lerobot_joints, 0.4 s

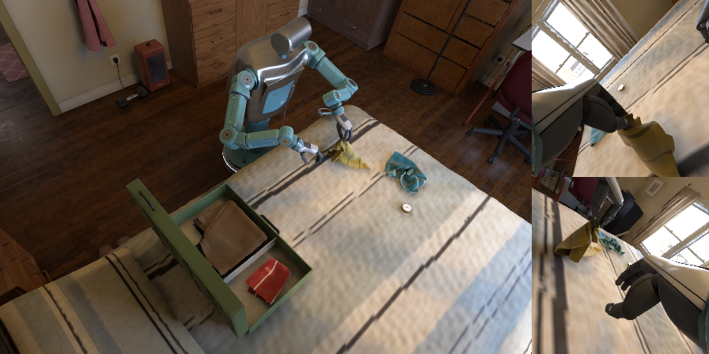R joints 67 48 -37 106 71 -63 -5, 621 -190 159, 16 16 -97, 69 69 23, 40, tips 15 19 124, 21 74 125, 4 74 125. L joints 86 16 -64 105 21 -97 66, 635 33 181, 24 0 -97, -97 0 -24, 2, tips 14 -37 125, 17 -53 126, 4 -54 126. Torso joints 115. Base. Camera 1229 -1147 1409, -42 45 -79, 66 75 7
{"right_j1.pos": 66.9, "right_j2.pos": 47.6, "right_j3.pos": -37.5, "right_j4.pos": 105.7, "right_j5.pos": 70.7, "right_j6.pos": -63.4, "right_j7.pos": -4.7, "right_grip.pos": 42, "right_thumb_x.pos": 14.9, "right_thumb_y.pos": 19.3, "right_thumb_z.pos": 124.2, "right_index_x.pos": 21.2, "right_index_y.pos": 74.1, "right_index_z.pos": 125.2, "right_middle_x.pos": 4.0, "right_middle_y.pos": 74.3, "right_middle_z.pos": 125.4, "left_j1.pos": 85.5, "left_j2.pos": 16.0, "left_j3.pos": -64.1, "left_j4.pos": 104.6, "left_j5.pos": 21.3, "left_j6.pos": -96.7, "left_j7.pos": 65.6, "left_grip.pos": 2, "left_thumb_x.pos": 13.6, "left_thumb_y.pos": -36.8, "left_thumb_z.pos": 125.1, "left_index_x.pos": 16.6, "left_index_y.pos": -53.2, "left_index_z.pos": 126.1, "left_middle_x.pos": 4.2, "left_middle_y.pos": -54.4, "left_middle_z.pos": 125.7, "t1.pos": 114.8, "forward.pos": 0.0, "left.pos": 0.0, "turn_left.pos": 0.0}

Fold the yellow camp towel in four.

{"right_j1.pos": 69.0, "right_j2.pos": 45.3, "right_j3.pos": -39.2, "right_j4.pos": 103.3, "right_j5.pos": 69.6, "right_j6.pos": -65.6, "right_j7.pos": -4.4, "right_grip.pos": 41, "right_thumb_x.pos": 15.0, "right_thumb_y.pos": 19.1, "right_thumb_z.pos": 124.2, "right_index_x.pos": 21.2, "right_index_y.pos": 74.1, "right_index_z.pos": 125.1, "right_middle_x.pos": 4.1, "right_middle_y.pos": 74.3, "right_middle_z.pos": 125.4, "left_j1.pos": 80.5, "left_j2.pos": 17.2, "left_j3.pos": -65.9, "left_j4.pos": 110.6, "left_j5.pos": 19.8, "left_j6.pos": -99.8, "left_j7.pos": 68.8, "left_grip.pos": 0, "left_thumb_x.pos": 17.2, "left_thumb_y.pos": -58.9, "left_thumb_z.pos": 116.9, "left_index_x.pos": 19.4, "left_index_y.pos": -36.4, "left_index_z.pos": 119.6, "left_middle_x.pos": 4.6, "left_middle_y.pos": -47.9, "left_middle_z.pos": 122.6, "t1.pos": 114.8, "forward.pos": 0.0, "left.pos": -0.1, "turn_left.pos": 0.0}
